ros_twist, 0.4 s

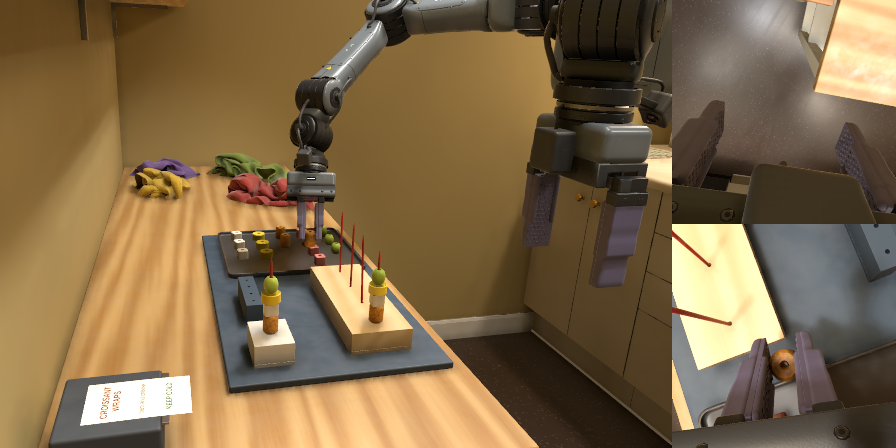R 486 -250 107, 10 48 -87, 98 -20 0, 21. L 390 372 293, 0 0 -100, 0 -100 0, 94. Base. Camera 746 806 471, -27 -92 -30, -96 27 4

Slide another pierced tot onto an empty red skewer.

right_twist: {linear: {x: -0.010, y: 0.031, z: 0.115}, angular: {x: 0.01, y: 0.01, z: -0.74}}
right_gripper: {position: 0.021}
left_twist: {linear: {x: 0.000, y: 0.000, z: 0.000}, angular: {x: 0.00, y: 0.00, z: 0.00}}
left_gripper: {position: 0.094}
cmd_vel: {linear: {x: 0.000, y: 0.000}, angular: {z: 0.000}}
